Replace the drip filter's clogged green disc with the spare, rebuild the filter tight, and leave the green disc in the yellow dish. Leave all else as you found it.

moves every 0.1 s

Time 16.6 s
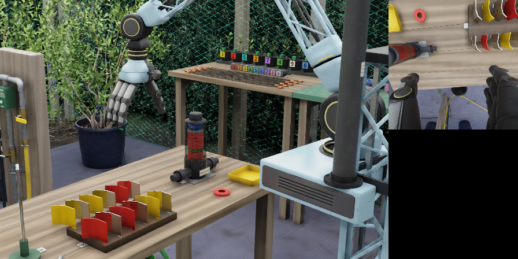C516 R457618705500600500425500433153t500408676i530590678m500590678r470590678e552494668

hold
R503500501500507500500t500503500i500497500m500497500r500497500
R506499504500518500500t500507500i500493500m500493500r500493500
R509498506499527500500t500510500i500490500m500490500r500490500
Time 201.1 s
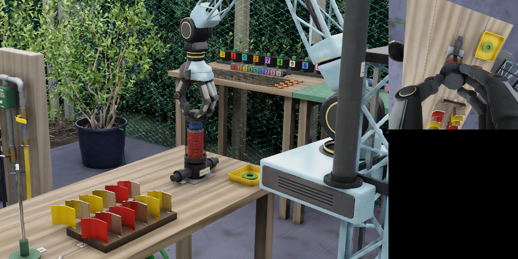C516 R503624734500600500593500463053t500465676i530526677m500541678r470525676e561487661

R501499500500453500500i500514501m500504499r500514502
R500500500500453500500t500497500m500501500r500508501
R500499499500452500500m500498500
R500500499499453500500t500501500m500497500r500503500
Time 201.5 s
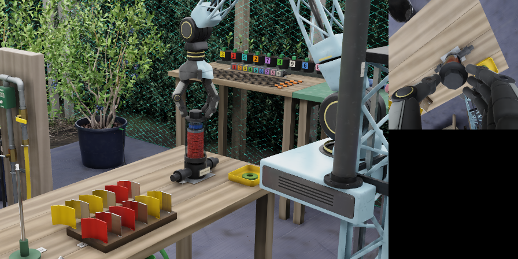C516 R503624734500600500595500531060t500460676i530536678m500543678r470536678e565486664

R500500500499453500500m500497500
R500500500500453501500m500497500r500501500e512500511
R500500500500453501500m500497500
R501500500500453500500m500497500
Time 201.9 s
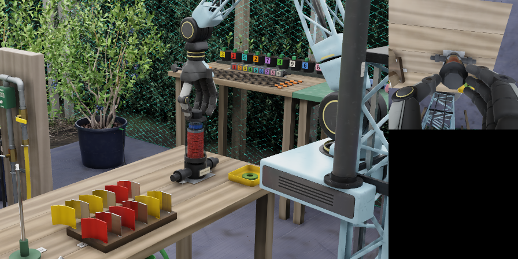C516 R503624734500600500554500584056t500460676i530536678m500539678r470537678e569486668

R500500499500453500500m500497500
R500500499499453500500
R501499500499453500500
R501500501500453501500
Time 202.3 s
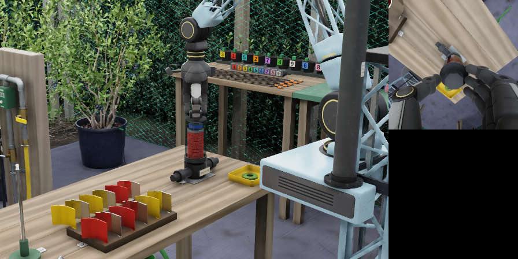C516 R503624734500600500489500599054t500460676i530537678m500537678r470537678e573487672

R500500501500453501500
R501499500500453500500e512502512
R501500500500453500500
R501500500500453500500
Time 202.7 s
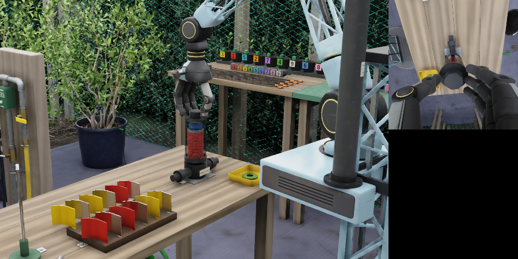C516 R503624734500600500428500570054t500460676i530537678m500537678r470537678e578487676

R500500500500453500500
R499500501499453500500
R500500501499453500500
R501500501500453500500
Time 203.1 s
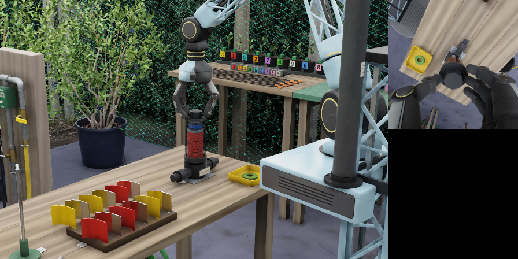C516 R503624734500600500400500508054t500460676i530537678m500537678r470537678e582489681

R501500500500452500500
R500500500500452500500e514506516
R500500501499451500500
R500500500499451500500
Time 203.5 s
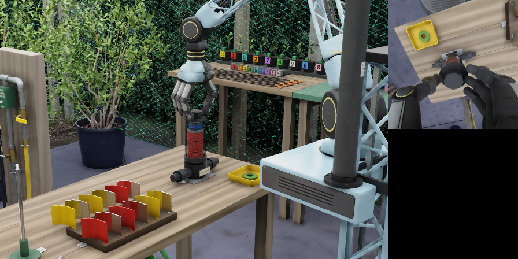C516 R503624734500600500414500449054t500460676i530537678m500537678r470537678e587491687

R499500500500451501500
R499500500500451501500
R500500500500451500500
R500501500500451500500
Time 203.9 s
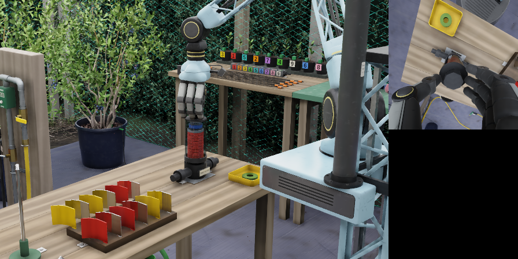C516 R503624734500600500477500403054t500460676i530537678m500537678r470537678e593494693

R499500500500451500500
R500500500499452500500e517514522
R500500500499452500500
R500501500500451500500
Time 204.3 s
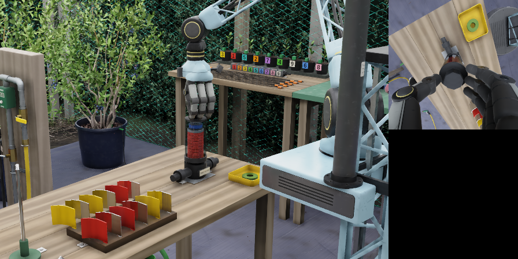C516 R503624735500600500546500411054t500460676i530537678m500537678r470537678e599500702

R499500499500451500500t500502500i500499501m500498500r500499501
R499500499500451501500t500506500i500495501m500494500r500495501
R500500500499451501500t500509500i500492500m500491500r500492500
R500500500500463500500t500511500i500489500m500489500r500489500
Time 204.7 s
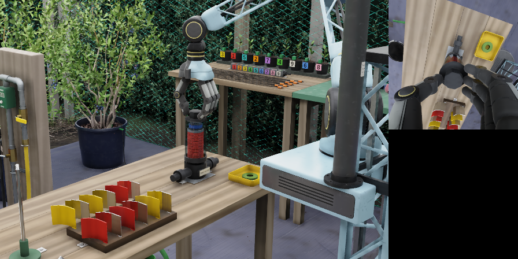C516 R503624734500600500592500462043t500466676i530531678m500532679r470532678e606507710

R499500500500483500500i500493500m500499500r500493500
Rt500505498i500499499m500496498r500498499e503507506
R499501500500500500500t500512496i500497498m500490497r500496498e503509508
R498501501t500520492i500493497m500484496r500493497e501508507
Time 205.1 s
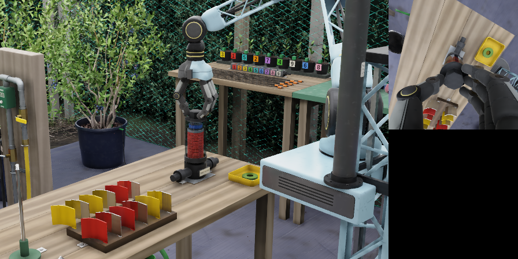C516 R503624735500600500595500469040t500470675i530526677m500533678r470526677e607510714

R496500501t500519493m500485496e498504504
R497500501500513500500t500520493i500491498m500480495r500492498e495496497
R499499502500532500500m500477495r500494499
R500499502501545500500t500517494
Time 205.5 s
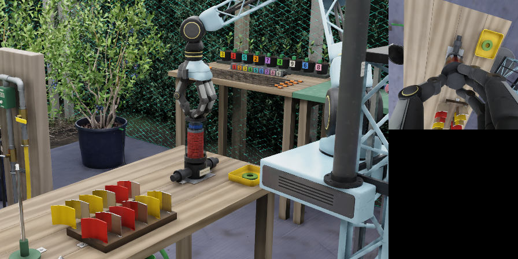C516 R502624735501600500582499443039t500474674i530518675m500536679r470517675e605509713

R501499502501549501500t500518494i500497500m500474494r500497500
R502499502501550501500
R502499502501550500500i500496499m500473493
R503500501501550500500t500519493r500498499
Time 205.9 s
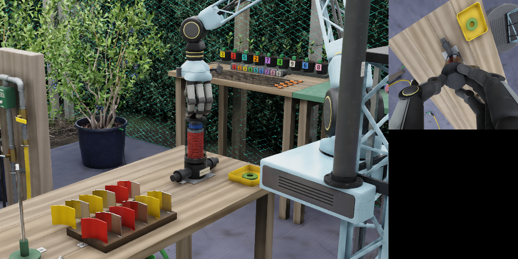C516 R503624736501600499524499403039t500473675i530517675m500536679r470516675e599501704

R503500501501551500500e488485479
R503499500501550500500
R503500500501550500500
R503500499501549500500
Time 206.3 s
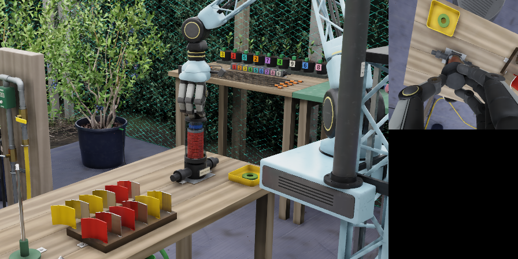C516 R504624736500600499453499412039t500474675i530516675m500536679r470515675e594495695

R503499498501549499500
R503500498501549499500
R502500497501549499500
R502499497501549499500e489493485
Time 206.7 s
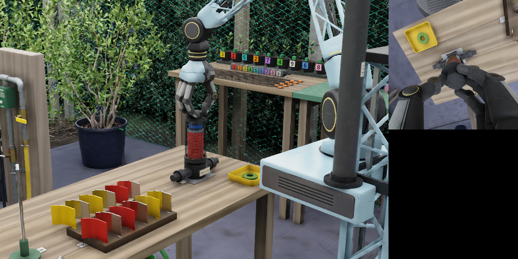C516 R504624735500600500411499455039t500473675i530516675m500536679r470515675e588491687

R502500497500549499500
R501499497500548499500
R501499496500547499500
R500500496500547499500
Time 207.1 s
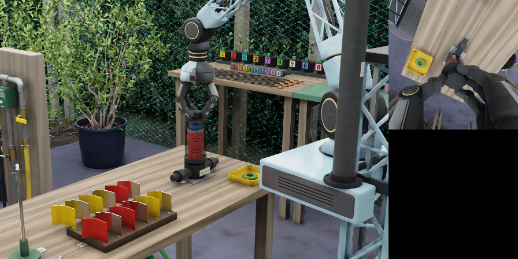C516 R505624734499600500403499524039t500474675i530516675m500536679r470515675e584488681

R499499496500547499500m500472493r500499500
R499499496500547499500
R498500497500547499500
R498499497499547499500
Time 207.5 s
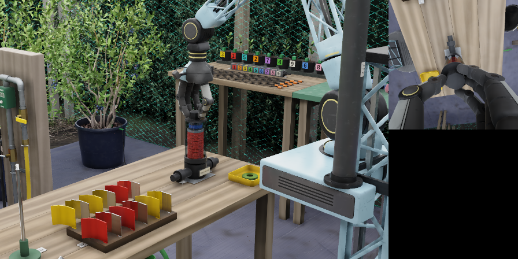C516 R504624733499600501447499585039t500474675i530516675m500536679r470515675e578487676

R498499497499547499500
R497500498499547499500
R497500498499547499500
R497499499499547499500e491500494
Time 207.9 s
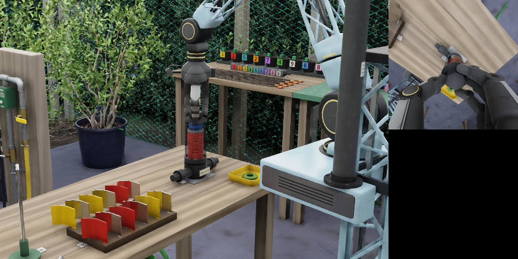C516 R503625733500600500513500599039t500474675i530516675m500536679r470515675e573486671

R497499499500547500500
R497500500500547500500
R497500500499547500500
R497499501499547500500
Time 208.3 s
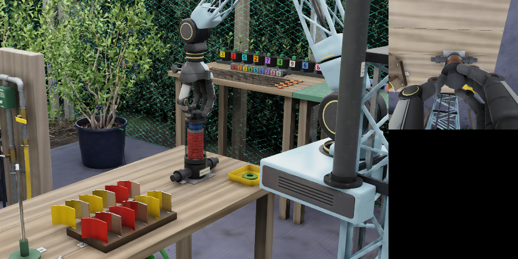C516 R502625733500600500573500569039t500474675i530516675m500536679r470515675e569486668

R497499501499547500500
R497500502500547500500
R498500502500547501500
R499499502500547501500
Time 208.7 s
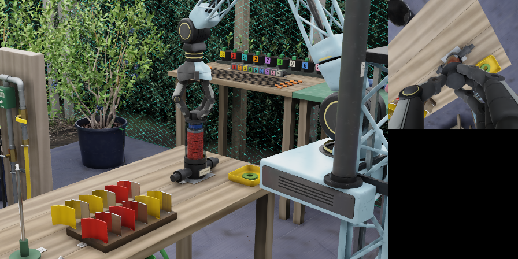C516 R502625734500600500600500507039t500474675i530516675m500536679r470515675e564487665

R499499503500547501500e493501495
R499499503500547500500
R500499503500548501500
R500499502500540501500
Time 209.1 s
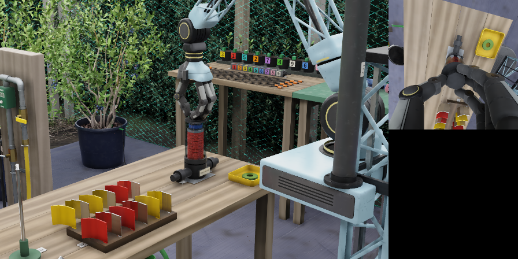C516 R502625735500600500582500442039t500474675i530516675m500536679r470515675e560488662

R500499501500523501500
hold
hold
R499499501501499500500
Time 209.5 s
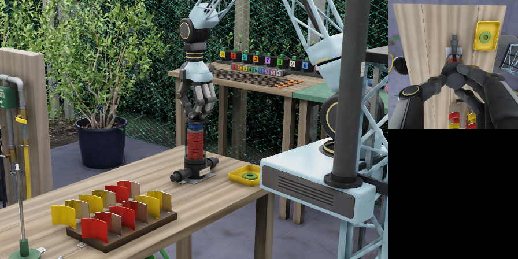C516 R502625735500600499574499432039t500474675i530516675m500536679r470515675e559488661

hold
hold
R500499500t500514495m500480495
Rt500505499i500499500m500492499r500499500
R501499499t500499500i500501500m500500501r500501500
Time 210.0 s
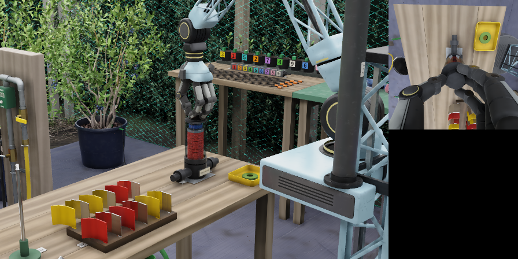C516 R502625735501600500574499433040t500473675i530516675m500536679r470515675e559488661

R502499498m500501500
R503500498i500501500r500502500
R503500498500496500500t500500499i500502500m500501499r500502500
R502500498500480500500t500499499i500504500m500503500r500504500
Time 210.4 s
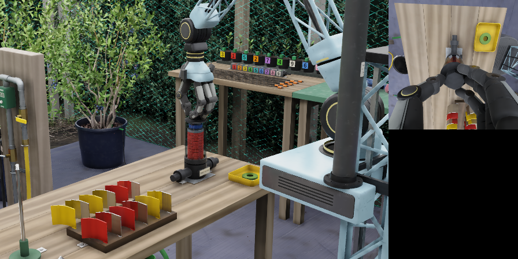C516 R503625735500600500577500437045t500469676i530518675m500537679r470517675e560487661

R501500498500463500500t500495499i500511501m500506499r500511501
R501500498500454500500t500491499i500516502m500507499r500517502
R501500499500452500500t500490500i500515502m500504499r500516502
R501499500500452500500t500494501i500510502m500501500r500511502
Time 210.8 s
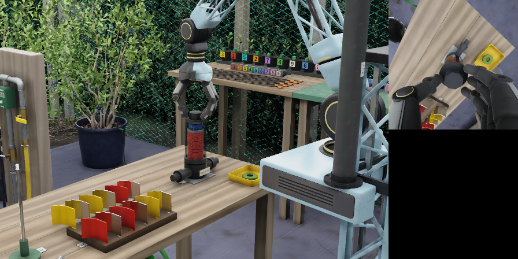C516 R503625734500600500600500497059t500461675i530533677m500543678r470532677e563487663

R500500500499453500500t500498501i500505501m500498500r500506501e513500512
R500500500499453500500i500503501r500503501
R501500500500453501500t500501500m500497500
R500499499500453501500m500497500
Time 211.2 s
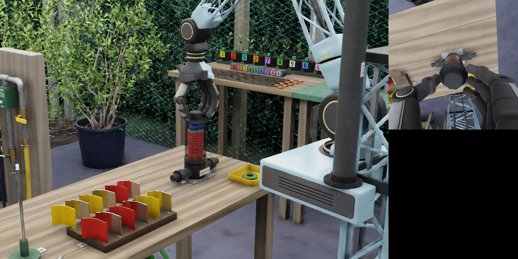C516 R503625734500600500579500561058t500460676i530536678m500541678r470536678e568487667

R500500499500453500500m500496500
R500501500500453500500
R501500500499453500500m500497500
R501499500499453500500
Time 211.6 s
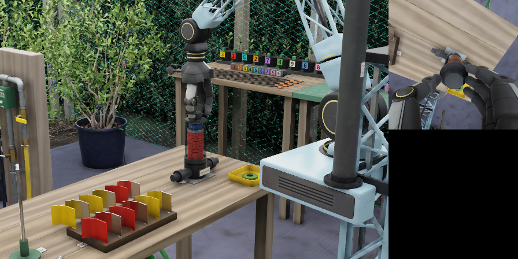C516 R503625734500600500523500597054t500460676i530537678m500538678r470537678e572487671

R500500500500453500500
R500500500500453501500e512501512
R501499500499453501500
R501500501499453500500
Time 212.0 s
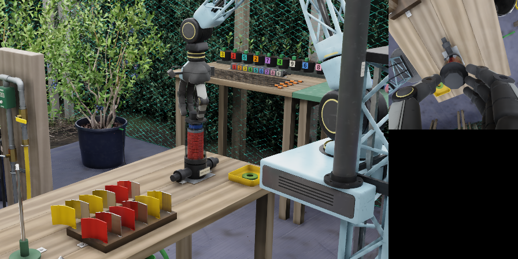C516 R504625734500600500456500590054t500460676i530537678m500537678r470537678e576487675

R500501500500452500500
R500500500500452500500
R501500501500453500500
R500500501500453500500
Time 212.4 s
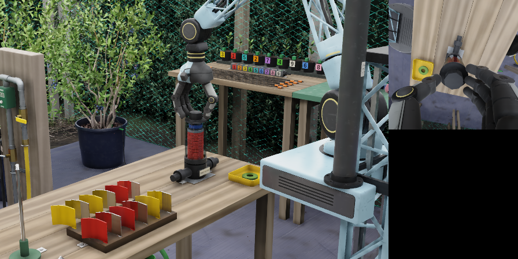C516 R503625734500600500409500541054t500460676i530537678m500537678r470537678e580488680

R500500500500453500500e514505514
R501500500499453500500
R501500501499453500500
R499500500500452501500
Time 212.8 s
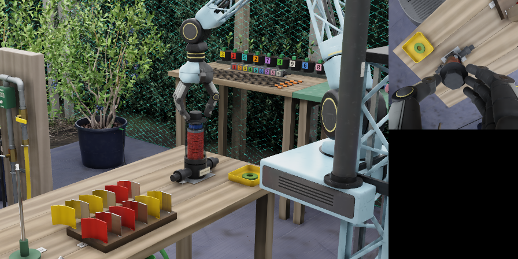C516 R503625734500600500404500473054t500460676i530537678m500537678r470537678e585491686

R499500499500451501500
R500500500500451500500
R500500502500451500500
R500500500500451500500
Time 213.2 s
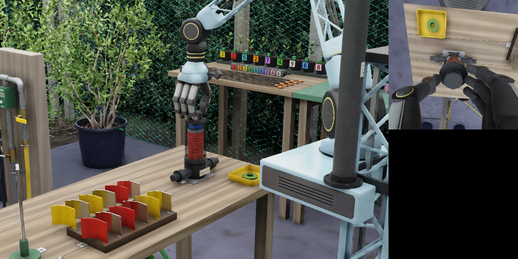C516 R503625734500600500445500417054t500460676i530537678m500537678r470537678e591493691

R500500500499451500500e516512521
R499501500499451500500
R499501501500451500500
R500500500500451500500
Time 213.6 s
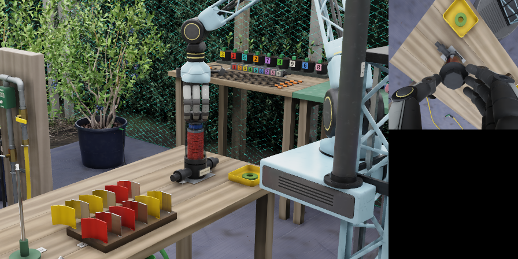C516 R503625735500600500513500401054t500460676i530537678m500537678r470537678e597498700

R500500499500451500500
R500500500500451500500e517518523
R500500499499451500500t500502500i500497500m500497500r500498500
R500500500499451500500t500506500i500494500m500494500r500495500
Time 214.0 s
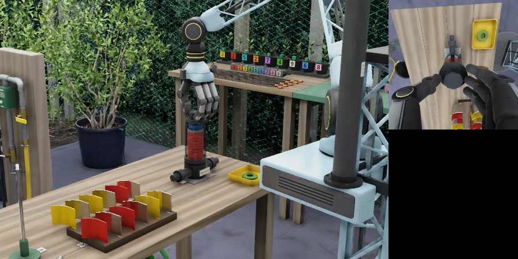C516 R503625734500600500575500434052t500461676i530536678m500536678r470536678e604505709

R499501500500451501500t500509500i500491500m500491500r500491500
R499501499500463501500t500511500i500489500m500489500r500489500
R500500499500482500500t500512500i500488500m500500499r500488500
R499500500t500501500i500500499m500498499r500501500
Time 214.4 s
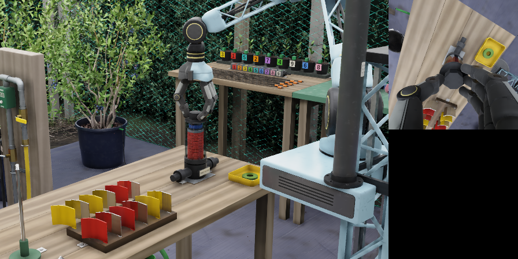C516 R503625734500600500596500471041t500468676i530525678m500532679r470526678e608512715

R499500500t500510496i500498498m500492497r500499498
R499500500t500518493i500495497m500484496r500496497
R498500500t500524490i500490496m500482495r500490496
R497500501t500522491m500482495
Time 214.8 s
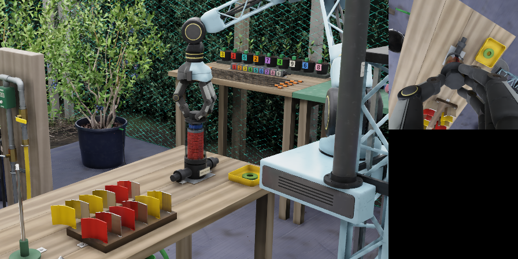C516 R502625735500600500596500471039t500472675i530518675m500535678r470520675e607512715

R498499501t500522492i500493499m500478495r500493499
R499499501500513500500m500475494
R500499502500533501500
R501499502501546501500t500521492i500496499m500473493r500498500
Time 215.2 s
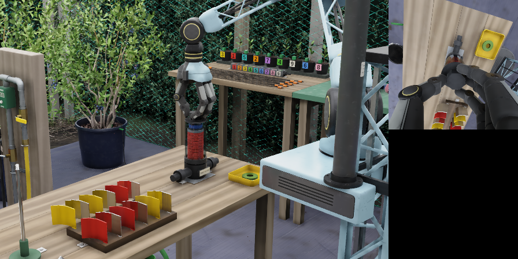C516 R502625735501600500583499444039t500474675i530516675m500536679r470515675e605510713

R501499502501550501500i500495499m500472493r500497500
R502499502501550500500e489482480
R502499502501550500500
R503499501501550500500
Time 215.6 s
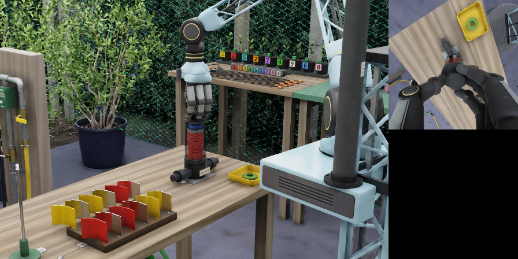C516 R503625736501600499524499403039t500474675i530515676m500536679r470514675e599502705

R503499501501550500500t500522492i500495498m500471493
R503499500501550500500
R503499499501550500500
R503499499501551500500
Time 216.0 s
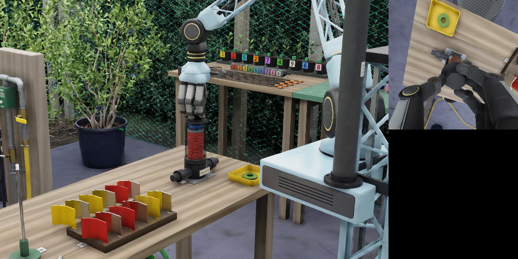C516 R504625736500600499454499411039t500473675i530515675m500535679r470513675e594496696

R503500498501550499500
R503500498501549499500e487490482
R503500497501548499500
R502500497501548499500
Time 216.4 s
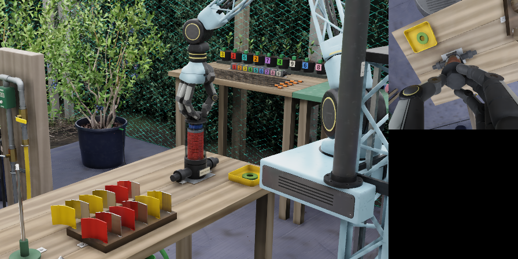C516 R504625735499600500407499463039t500474675i530515675m500536679r470513675e588491688

R501500496501548499500
R501500496500548499500
R501500496500548499500
R500500496500548499500
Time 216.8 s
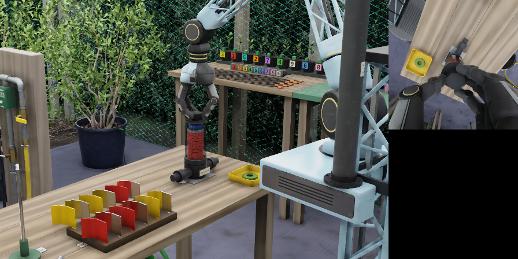C516 R505625734499600500403499524039t500474675i530515675m500536679r470513675e583488681

R499500496500547498500e489498489
R499500496499546498500
R498500497499546499500
R498500497500546499500
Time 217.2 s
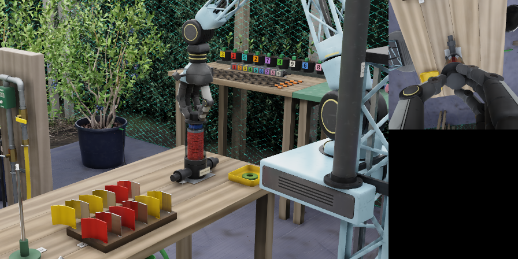C516 R504626733499600500440499580039t500474675i530515675m500536679r470513675e579487677

R498500497500546499500
R497500498499546499500
R497500498499546500500
R497500498499546500500
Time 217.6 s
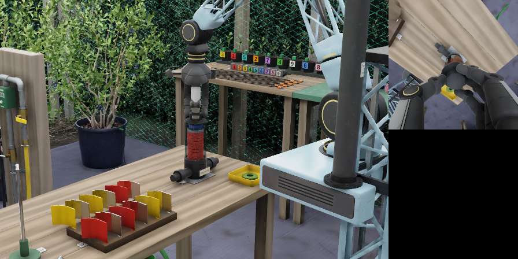C516 R503626733499600501511499599039t500474675i530515675m500536679r470513675e574487672

R497500499499546500500
R496500500499546499500m500470492r500498498
R497500500499546500500
R497500501499546500500e491501496
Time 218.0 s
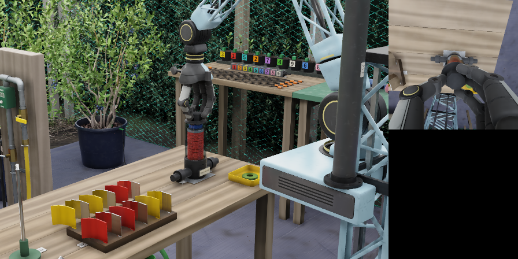C516 R502626733500600501570499571039t500474675i530515675m500536679r470513674e568487668

R497500501499546500500
R497500502499547500500
R498499502500544501500
R498499501500529501500
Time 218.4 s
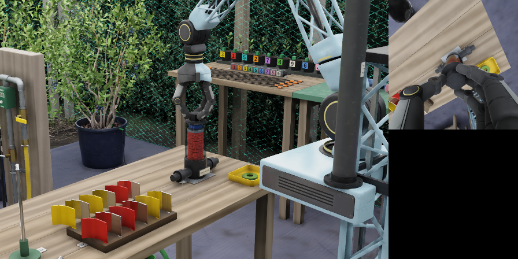C516 R502626734500600501599499516039t500474675i530514675m500536679r470513674e564487666

hold
hold
hold
R499500501500521501500
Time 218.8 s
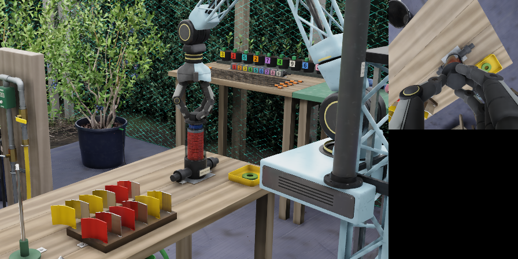C516 R502626734500600500599500511039t500474675i530513675m500536679r470514674e564487665

R499500502500540501500
R499500501500538500500i500499500m500469491
Ri500502501m500467490r500494499
R500500499500506500500
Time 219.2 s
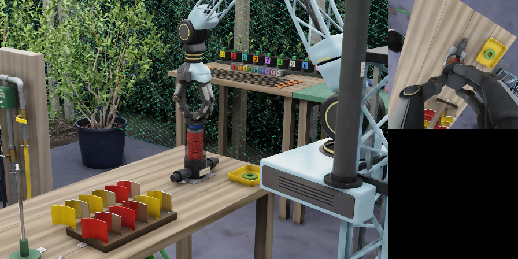C516 R502626735500600500596500472039t500475675i530509674m500537680r470516675e561488663

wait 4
Ri500504502
hold
hold
R500500500499517500500
R500500500500530501500
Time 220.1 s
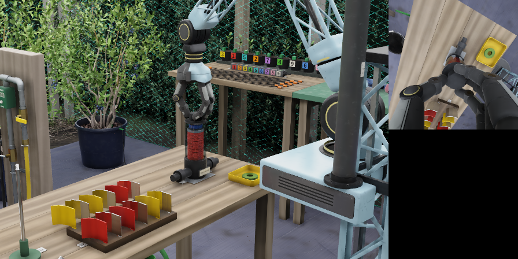C516 R502626735500600500593500464039t500475675i530510674m500537680r470515675e560488663

R500500500500524501500
R500500499500511500500i500506502r500493497
hold
hold
